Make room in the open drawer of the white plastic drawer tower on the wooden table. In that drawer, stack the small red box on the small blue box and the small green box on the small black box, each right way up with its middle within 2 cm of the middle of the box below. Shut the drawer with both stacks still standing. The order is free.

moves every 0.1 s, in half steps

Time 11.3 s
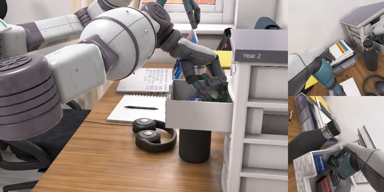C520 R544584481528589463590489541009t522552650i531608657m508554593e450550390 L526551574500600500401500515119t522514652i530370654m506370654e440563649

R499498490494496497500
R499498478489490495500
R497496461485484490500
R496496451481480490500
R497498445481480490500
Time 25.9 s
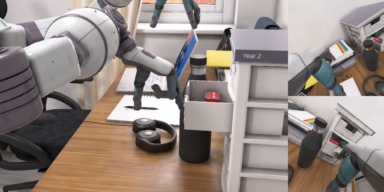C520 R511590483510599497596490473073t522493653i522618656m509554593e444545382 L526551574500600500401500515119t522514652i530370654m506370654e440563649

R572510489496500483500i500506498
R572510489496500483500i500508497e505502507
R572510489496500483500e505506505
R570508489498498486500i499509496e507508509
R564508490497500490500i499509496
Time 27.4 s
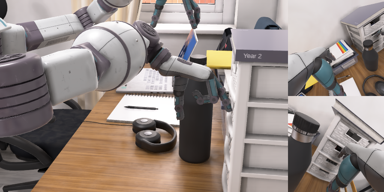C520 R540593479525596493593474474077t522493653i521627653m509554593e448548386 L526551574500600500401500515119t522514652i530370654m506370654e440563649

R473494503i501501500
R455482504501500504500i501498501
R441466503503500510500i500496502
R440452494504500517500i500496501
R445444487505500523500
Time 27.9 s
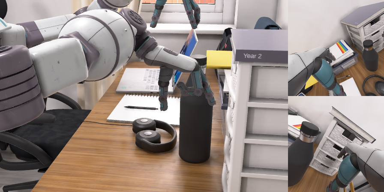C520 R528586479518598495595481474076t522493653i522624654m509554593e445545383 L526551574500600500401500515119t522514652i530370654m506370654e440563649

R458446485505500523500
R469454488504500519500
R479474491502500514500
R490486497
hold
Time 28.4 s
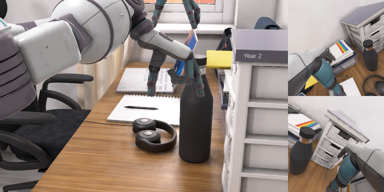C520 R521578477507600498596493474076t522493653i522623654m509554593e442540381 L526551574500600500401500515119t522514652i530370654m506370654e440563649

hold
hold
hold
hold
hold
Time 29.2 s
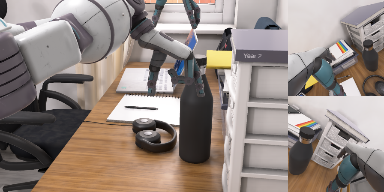C520 R521578477507600498596493474076t522493653i522623654m509554593e442540381 L526551574500600500401500515119t522514652i530370654m506370654e440563649

done
